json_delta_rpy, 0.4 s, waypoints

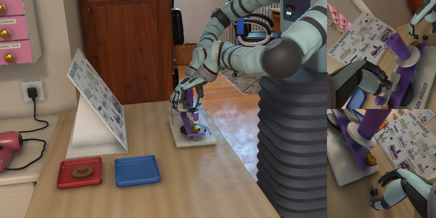R 425 -200 28, 0 0 -100, 95 30 0, 44, tips 13 11 105, 20 67 105, 5 68 105. L 437 36 107, 0 0 -100, -92 38 0, 10, tips 14 -27 104, 21 -48 105, 6 -50 105. Base. Camera 667 1201 529, -11 -94 -34, -99 14 -6

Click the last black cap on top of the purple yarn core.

{"right": {"position": {"x": 0.0, "y": 0.0, "z": -10.0}, "rotation": {"roll": -0.1, "pitch": -0.3, "yaw": 0.4}, "grip": 0.40, "thumb": {"thumb_x": 0.1, "thumb_y": 6.2, "thumb_z": 0.0}, "index": {"index_x": 0.0, "index_y": -7.7, "index_z": 0.0}, "middle": {"middle_x": 0.0, "middle_y": -7.5, "middle_z": 0.0}}, "left": {"position": {"x": 0.0, "y": 0.0, "z": -4.0}, "rotation": {"roll": 0.0, "pitch": -0.2, "yaw": 0.0}, "grip": 0.00, "thumb": {"thumb_x": 1.6, "thumb_y": -17.9, "thumb_z": -6.1}, "index": {"index_x": -2.4, "index_y": 8.3, "index_z": -3.7}, "middle": {"middle_x": -0.6, "middle_y": 9.1, "middle_z": -4.2}}}
